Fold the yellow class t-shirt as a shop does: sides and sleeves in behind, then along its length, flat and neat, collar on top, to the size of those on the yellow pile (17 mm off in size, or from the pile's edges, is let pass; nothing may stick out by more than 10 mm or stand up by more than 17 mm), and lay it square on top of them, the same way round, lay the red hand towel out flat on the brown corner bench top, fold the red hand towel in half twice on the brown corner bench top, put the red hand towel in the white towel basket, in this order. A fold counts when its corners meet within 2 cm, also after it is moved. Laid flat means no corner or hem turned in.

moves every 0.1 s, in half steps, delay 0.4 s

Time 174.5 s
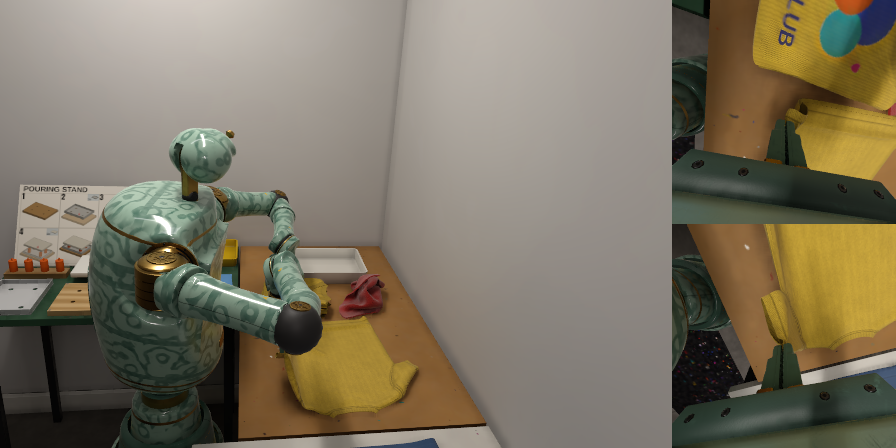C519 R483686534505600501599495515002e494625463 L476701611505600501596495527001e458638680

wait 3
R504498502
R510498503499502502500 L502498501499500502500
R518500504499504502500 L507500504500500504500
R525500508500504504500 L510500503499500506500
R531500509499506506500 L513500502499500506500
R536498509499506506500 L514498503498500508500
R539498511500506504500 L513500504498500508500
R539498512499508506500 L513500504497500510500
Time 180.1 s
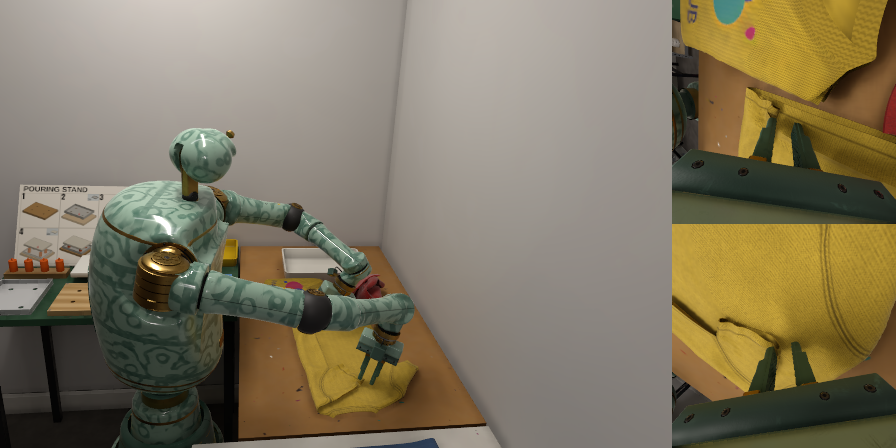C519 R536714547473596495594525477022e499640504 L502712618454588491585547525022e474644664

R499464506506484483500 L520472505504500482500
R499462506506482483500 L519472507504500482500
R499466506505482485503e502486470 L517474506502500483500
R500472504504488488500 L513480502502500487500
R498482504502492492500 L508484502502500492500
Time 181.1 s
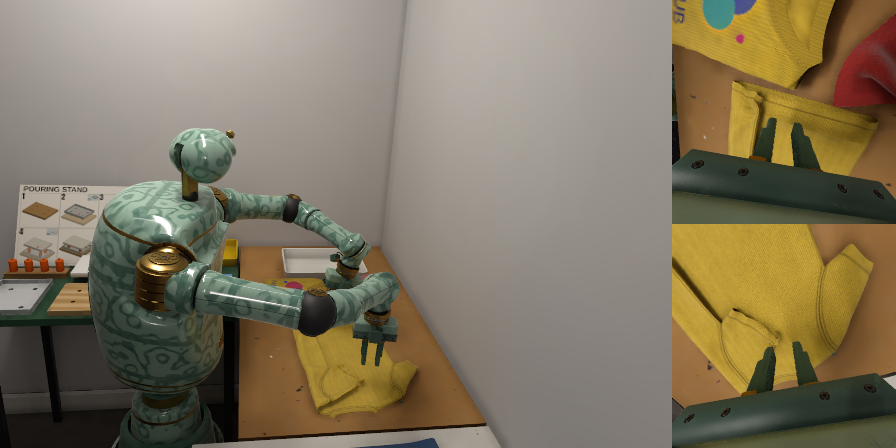C519 R538701549497600499600503501025e500632490 L511702620475597495593526526022e472638668

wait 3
R497498496 L501498498 B500500501
R497498492 L503498495 B500500503
R497500487500502500500 L503498490500502500500 B501500506
R496500485500504500500 L503500486500504500500 B501499509
R495500482500506500500 L506500483500504500500 B502499511
R494498477500506500500 L507500481500506500500 B502500513
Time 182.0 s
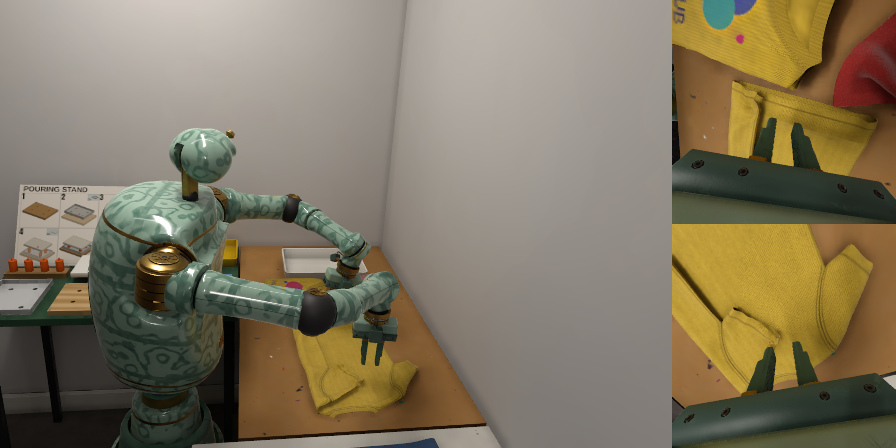C519 R537701549497600499600503501025e500632490 L511702620474597495593526526022e472638668

R494498472500506500500 L509498478500506500500 B502500514
R493498470500506500500 L508500475498506499500 B502499516
R493498465500506500500 L510498471499508497500 B502499518
R492500462500508500500 L511498470501508498500 B502499520
R490500462500510500500 L512498468500508500500 B503499521
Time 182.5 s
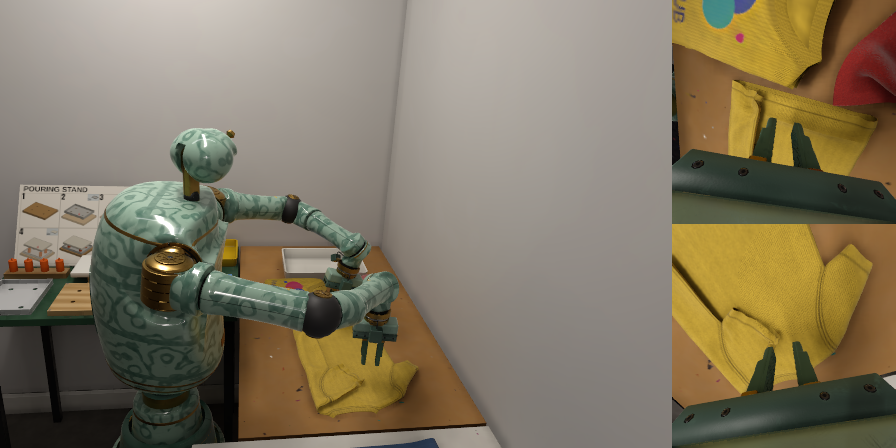C519 R538702549497600499600503501025e503632488 L512702620474596496593526526022e472638667

R490500462500508500500 L512500468500508500500 B503499522
R492500458499508502500 L512500466500510500500 B503499523
R490498457499510502500 L511498465500510500500 B503499523
R490498457500510500500 L513498464500510500500 B503499524
R490500457500510500500 L513500464498510499500 B503499524
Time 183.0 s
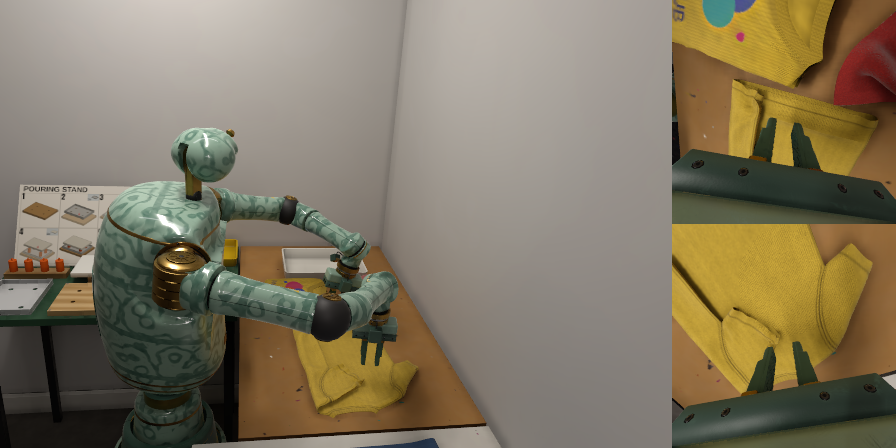C519 R538701549497600500600503500025e508632485 L511702620475597495593526526022e470639666

R490500457500510500500 L513500464498508499500 B503499523
R489498459500508500500 L512498466500508500500 B503499523
R489498459500508500500 L512498466500508500500 B503499522
R490500462499508502500 L512498468501508498500 B503499521
R491500464499508502500 L511500470501508498500 B502499520
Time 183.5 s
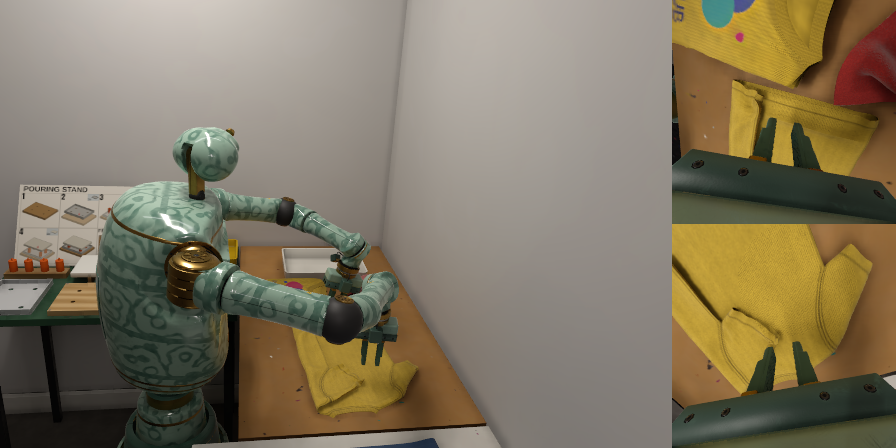C519 R538701549497600500600503500025e515631482 L511702620474597495593526526022e468640663

R492500467500508500500 L509500473500508500500 B502499519
R492498467500506500500 L508498475500508500500 B502499517
R494498472500506500500 L507498477500506500500 B502499515
R495500478498506499500 L507500481500504500500 B502499513
R494500481 L505500485498504499500 B502499511
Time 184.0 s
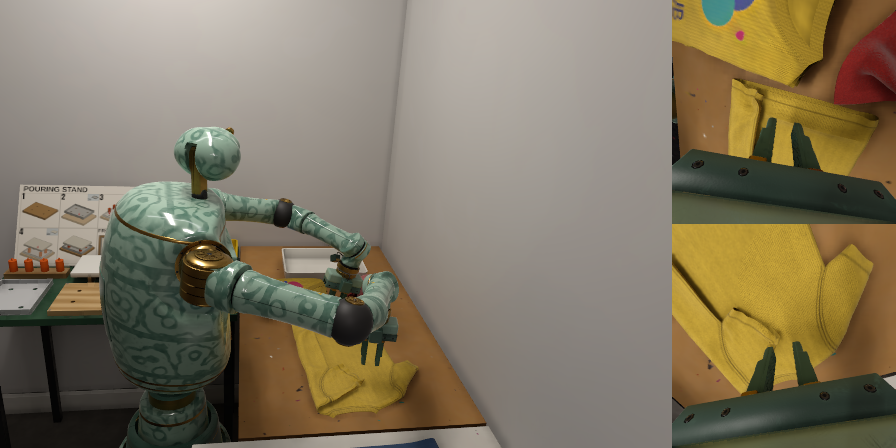C519 R538701549496600499600504501025e519631481 L511702620475597495593526526022e466640661

R496500485500504500500 L504498487498504499500 B501500509
R497498487 L503498490 B501500506
R497498492 L501498494 B500500504
hold
hold
